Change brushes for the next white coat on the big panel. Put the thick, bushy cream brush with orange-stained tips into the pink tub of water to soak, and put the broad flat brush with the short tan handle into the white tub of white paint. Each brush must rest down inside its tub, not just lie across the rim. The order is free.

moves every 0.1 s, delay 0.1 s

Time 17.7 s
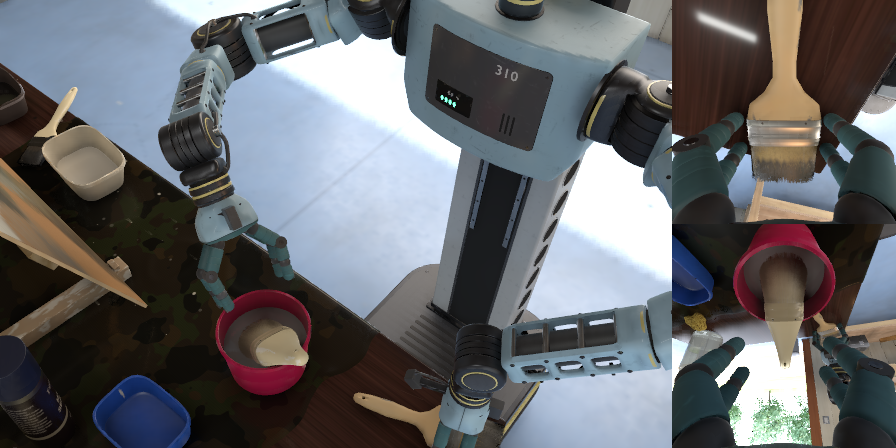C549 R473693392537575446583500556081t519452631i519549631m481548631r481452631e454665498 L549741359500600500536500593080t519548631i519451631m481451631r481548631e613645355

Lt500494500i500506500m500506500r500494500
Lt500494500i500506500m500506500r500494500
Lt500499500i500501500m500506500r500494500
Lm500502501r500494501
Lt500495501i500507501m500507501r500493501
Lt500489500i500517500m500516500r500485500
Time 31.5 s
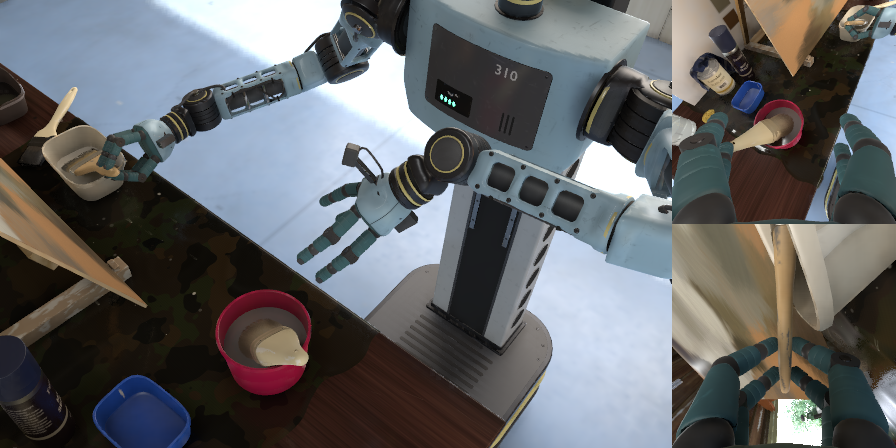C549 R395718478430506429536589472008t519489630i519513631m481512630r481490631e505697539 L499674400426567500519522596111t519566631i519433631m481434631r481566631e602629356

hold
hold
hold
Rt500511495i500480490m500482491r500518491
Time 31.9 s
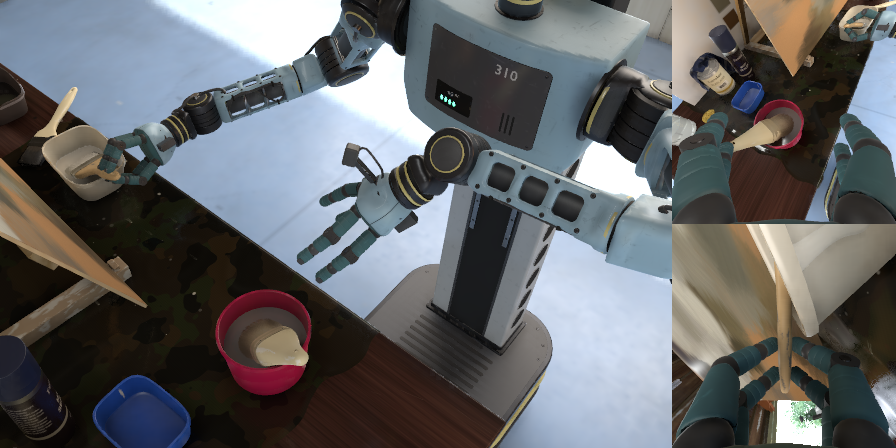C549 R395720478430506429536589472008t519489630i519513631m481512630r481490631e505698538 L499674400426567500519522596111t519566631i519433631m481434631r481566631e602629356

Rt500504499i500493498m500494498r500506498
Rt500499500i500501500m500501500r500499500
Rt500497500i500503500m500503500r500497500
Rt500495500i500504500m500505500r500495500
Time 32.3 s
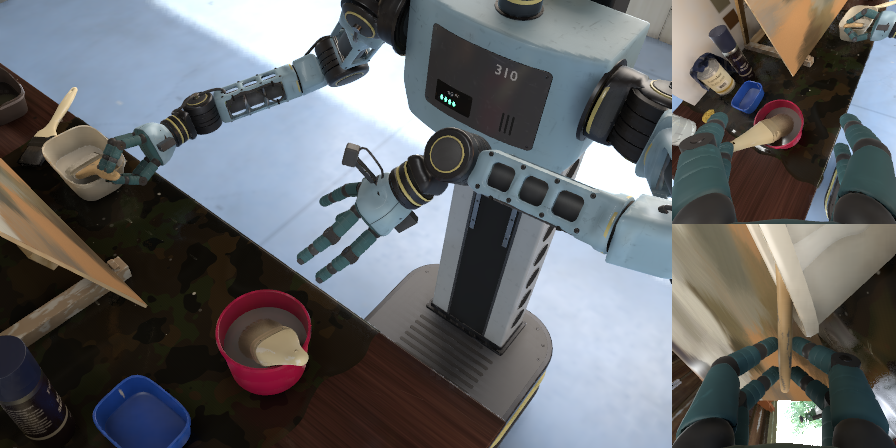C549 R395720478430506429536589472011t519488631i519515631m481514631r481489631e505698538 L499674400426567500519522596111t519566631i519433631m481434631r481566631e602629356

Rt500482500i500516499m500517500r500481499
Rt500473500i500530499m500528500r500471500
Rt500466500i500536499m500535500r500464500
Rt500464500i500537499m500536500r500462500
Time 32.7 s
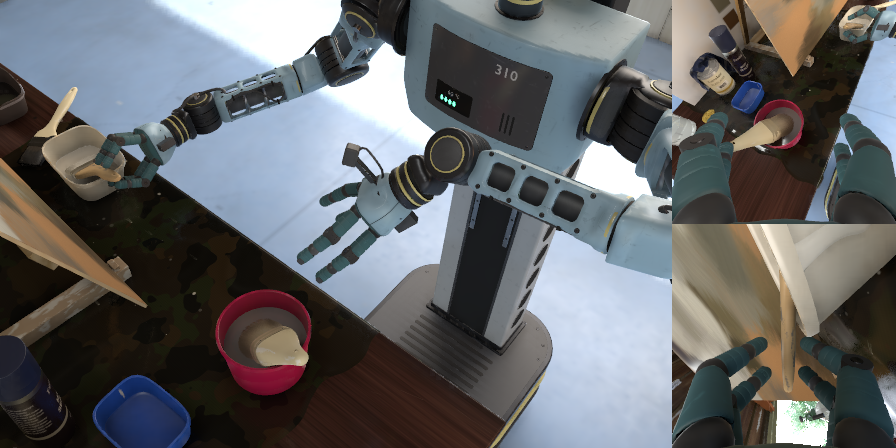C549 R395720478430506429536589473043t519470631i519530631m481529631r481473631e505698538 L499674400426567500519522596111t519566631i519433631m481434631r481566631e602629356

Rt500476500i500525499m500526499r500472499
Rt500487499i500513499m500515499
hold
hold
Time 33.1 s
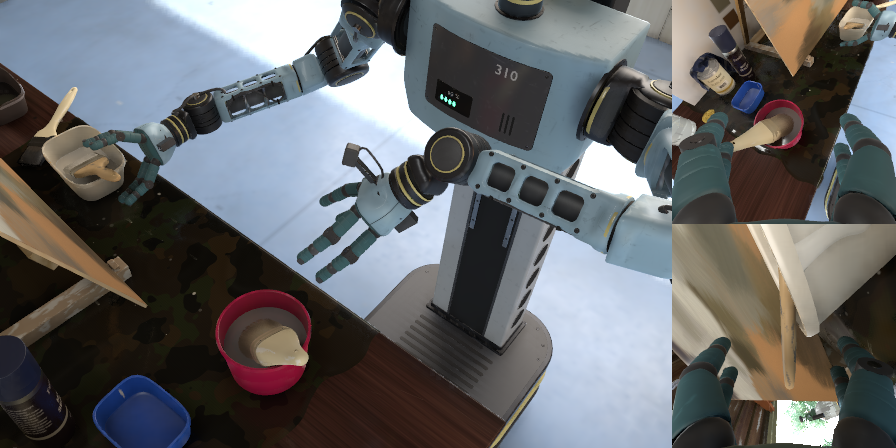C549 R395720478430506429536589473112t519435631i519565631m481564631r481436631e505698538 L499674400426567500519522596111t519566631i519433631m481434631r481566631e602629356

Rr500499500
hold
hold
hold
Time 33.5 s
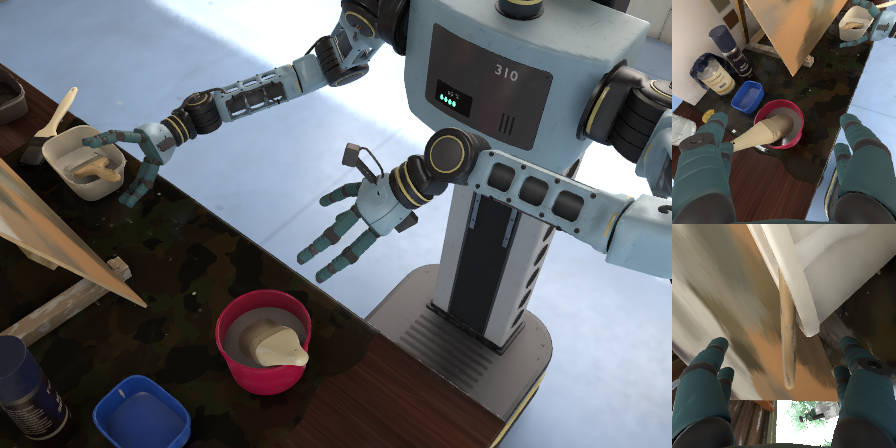C549 R395720478430506429536589473112t519434631i519566631m481566631r481434631e505698538 L499674400426567500519522596111t519566631i519433631m481434631r481566631e602629356

hold
R502499501
R504498503
R507498506
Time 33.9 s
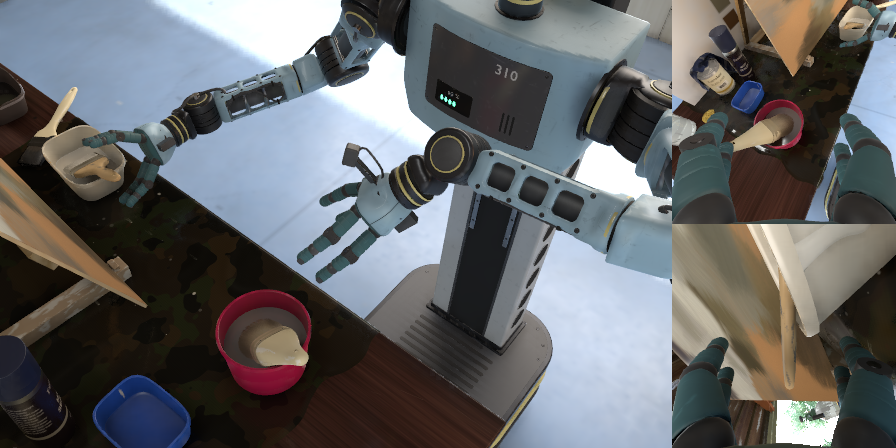C549 R395720478430506429536589473112t519434631i519566631m481566631r481434631e505698538 L499674400426567500519522596111t519566631i519433631m481434631r481566631e602629356

R513496510
R520494512
R528489511e524491517
R534483507
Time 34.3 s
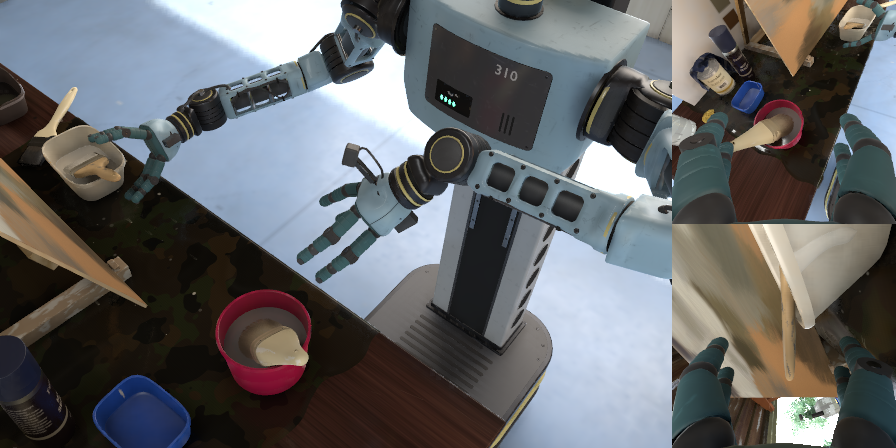C549 R398719481430506429536589473112t519434631i519566631m481566631r481434631e508697540 L499674400426567500519522596111t519566631i519433631m481434631r481566631e602629356

R536478500
R534476495
R527479492
R520484493
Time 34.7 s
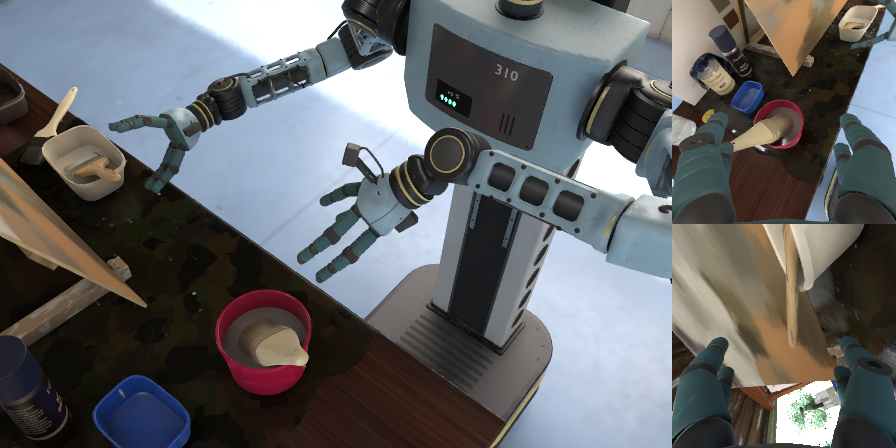C549 R409713482430507429536589473112t519434631i519566631m481566631r481434631e518693547 L499674400426567500519522596111t519566631i519433631m481434631r481566631e602629356

hold
R506495498
hold
hold
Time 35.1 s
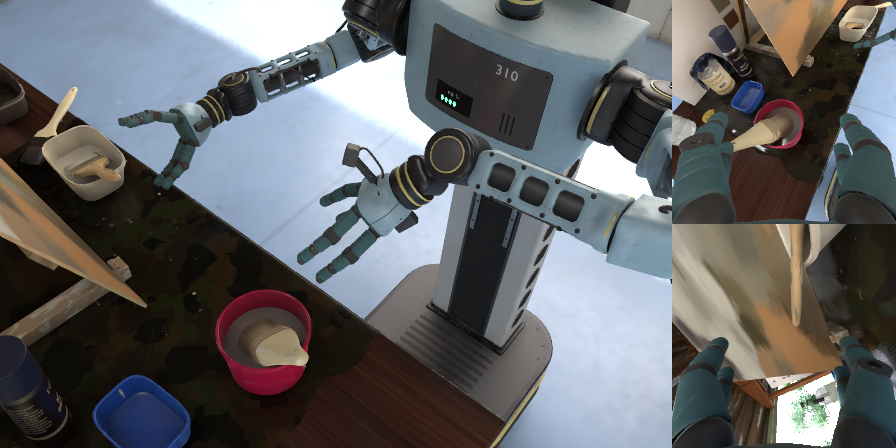C549 R414709480430506429536589473112t519434631i519566631m481566631r481434631e521691549 L499674400426567500519522596111t519566631i519433631m481434631r481566631e602629356

hold
hold
hold
hold
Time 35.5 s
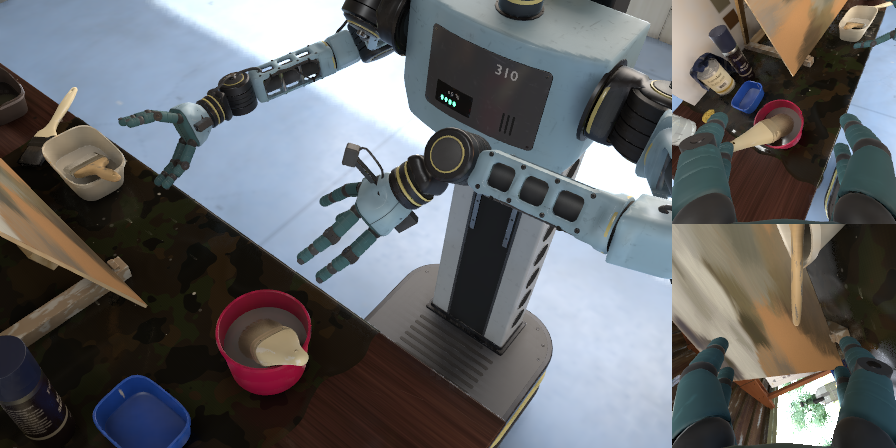C549 R414709480430506429536589473112t519434631i519566631m481566631r481434631e521691549 L499674400426567500519522596111t519566631i519433631m481434631r481566631e602629356

hold
hold
hold
hold
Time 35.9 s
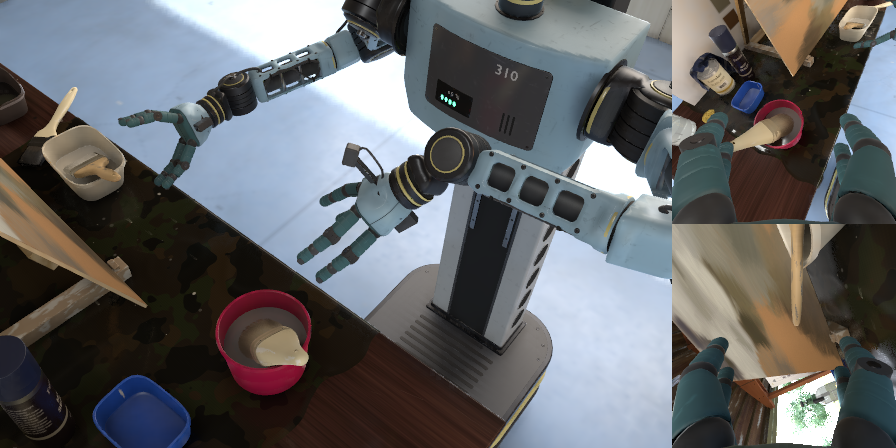C549 R414709480430506429536589473112t519434631i519566631m481566631r481434631e521691549 L499674400426567500519522596111t519566631i519433631m481434631r481566631e602629356

hold
hold
hold
hold
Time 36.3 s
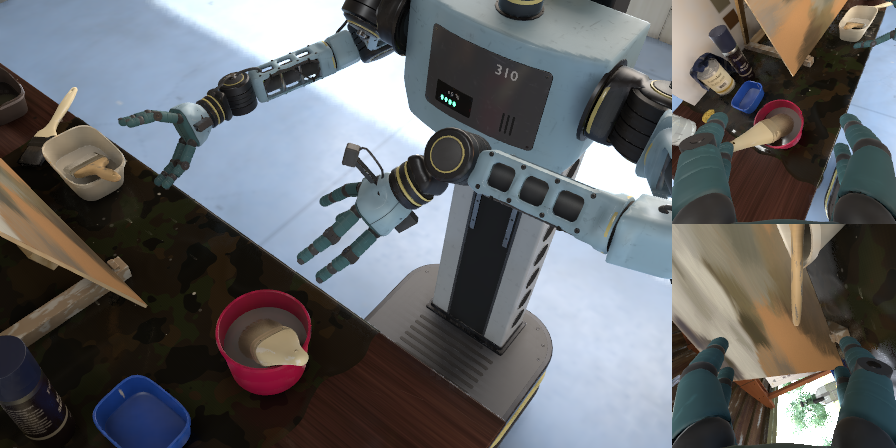C549 R414709480430506429536589473112t519434631i519566631m481566631r481434631e521691549 L499674400426567500519522596111t519566631i519433631m481434631r481566631e602629356

hold
hold
hold
hold
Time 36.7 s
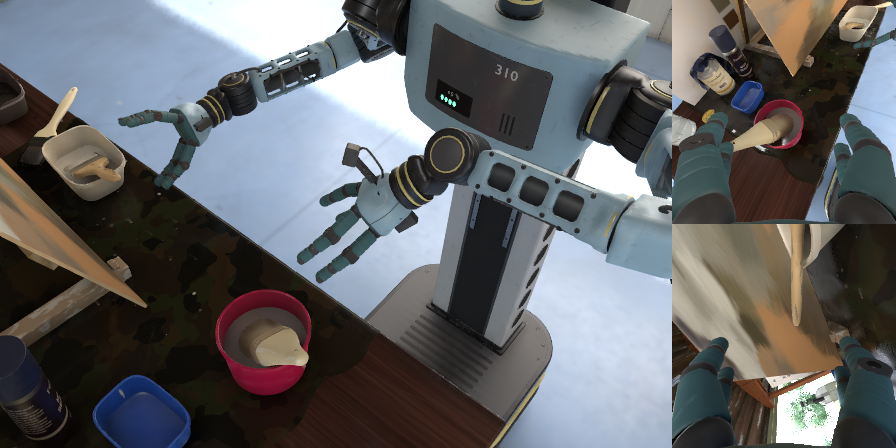C549 R414709480430506429536589473112t519434631i519566631m481566631r481434631e521691549 L499674400426567500519522596111t519566631i519433631m481434631r481566631e602629356

done
